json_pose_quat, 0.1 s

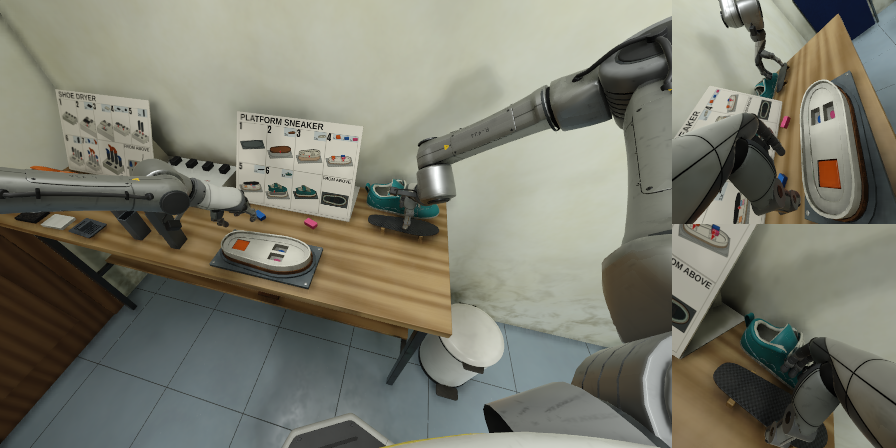R 645 -356 64, 4 9 -100, 91 -42 0, 77, tips 11 4 134, 25 98 135, 7 98 135, -11 98 131. L 688 133 104, 29 1 -96, -10 100 -1, 36, tips 13 -15 134, 16 -87 135, 7 -47 80, -11 -44 71. Base. Camera 135 -19 629, 67 -16 -73, -23 -97 0
{"right": {"position": [0.645, -0.356, 0.064], "rotation": [0.026, -0.843, -0.536, -0.039], "gripper": 0.077, "thumb": [0.011, 0.004, 0.134], "index": [0.025, 0.098, 0.135], "middle": [0.007, 0.098, 0.135], "ring": [-0.011, 0.098, 0.131]}, "left": {"position": [0.688, 0.133, 0.104], "rotation": [0.145, -0.049, 0.988, 0.000], "gripper": 0.036, "thumb": [0.013, -0.015, 0.134], "index": [0.016, -0.087, 0.135], "middle": [0.007, -0.047, 0.080], "ring": [-0.011, -0.044, 0.071]}, "base": [0.000, 0.000, 0.000]}

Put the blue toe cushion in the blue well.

{"right": {"position": [0.645, -0.356, 0.063]}, "left": {"position": [0.697, 0.131, 0.103], "rotation": [0.117, -0.123, 0.985, 0.007], "thumb": [0.012, -0.015, 0.134], "ring": [-0.011, -0.043, 0.070]}}
